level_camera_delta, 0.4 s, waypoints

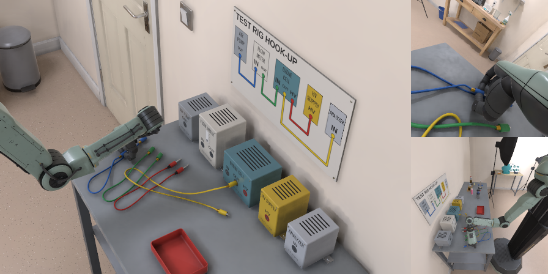R -276 1366 1427, -5 100 -4, -65 0 76, 1, tips 24 42 128, 25 68 130, 8 54 76, -13 51 68. Base. Camera 1366, 0 67 74, 100 -1 0

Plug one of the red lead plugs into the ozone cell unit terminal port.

R500494500500501500500t502522488i504479487m500499500r500499500 B500500500
